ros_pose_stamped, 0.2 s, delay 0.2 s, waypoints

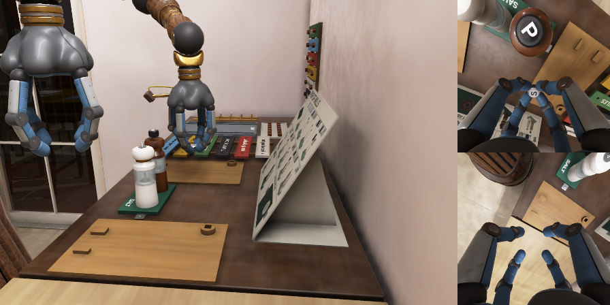R 516 -274 241, 0 0 -100, 97 -25 0, 60, tips 0 -40 179, 40 0 179, 0 40 179, -40 0 179. L 656 99 125, 1 0 -100, -96 29 0, 19, tips 0 20 178, 19 0 178, -1 -19 178, -20 0 178. Base. Camera 863 -802 390, -11 95 -30, 99 11 -1
right_pose: {position: {x: 0.5157, y: -0.2739, z: 0.2407}, orientation: {x: -0.789, y: -0.614, z: -0.001, w: 0.001}}
right_gripper: {position: 0.0599}
right_thumb: {thumb_x: 0.0000, thumb_y: -0.0397, thumb_z: 0.1791}
right_index: {index_x: 0.0399, index_y: 0.0000, index_z: 0.1787}
right_middle: {middle_x: -0.0002, middle_y: 0.0398, middle_z: 0.1785}
right_ring: {ring_x: -0.0399, ring_y: -0.0003, ring_z: 0.1791}
left_pose: {position: {x: 0.6558, y: 0.0986, z: 0.1246}, orientation: {x: -0.597, y: 0.802, z: 0.000, w: 0.003}}
left_gripper: {position: 0.0193}
left_thumb: {thumb_x: 0.0000, thumb_y: 0.0199, thumb_z: 0.1779}
left_index: {index_x: 0.0192, index_y: -0.0001, index_z: 0.1782}
left_middle: {middle_x: -0.0006, middle_y: -0.0190, middle_z: 0.1785}
left_ring: {ring_x: -0.0196, ring_y: 0.0005, ring_z: 0.1782}
base: {forward: 0.0000, left: 0.0000, turn_left: 0.000}

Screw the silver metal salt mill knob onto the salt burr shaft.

right_pose: {position: {x: 0.5159, y: -0.2743, z: 0.2410}, orientation: {x: -0.789, y: -0.614, z: -0.001, w: 0.000}}
right_gripper: {position: 0.0601}
right_thumb: {thumb_x: 0.0000, thumb_y: -0.0398, thumb_z: 0.1791}
right_index: {index_x: 0.0394, index_y: 0.0006, index_z: 0.1789}
right_middle: {middle_x: -0.0003, middle_y: 0.0399, middle_z: 0.1785}
right_ring: {ring_x: -0.0400, ring_y: -0.0003, ring_z: 0.1791}
left_pose: {position: {x: 0.6489, y: 0.0241, z: 0.1813}, orientation: {x: -0.822, y: 0.570, z: 0.000, w: 0.000}}
left_gripper: {position: 0.0046}
left_thumb: {thumb_x: 0.0000, thumb_y: 0.0073, thumb_z: 0.1708}
left_index: {index_x: -0.0013, index_y: 0.0000, index_z: 0.1664}
left_middle: {middle_x: -0.0001, middle_y: 0.0016, middle_z: 0.1663}
left_ring: {ring_x: 0.0013, ring_y: 0.0000, ring_z: 0.1662}
base: {forward: 0.0005, left: -0.0004, turn_left: 0.001}
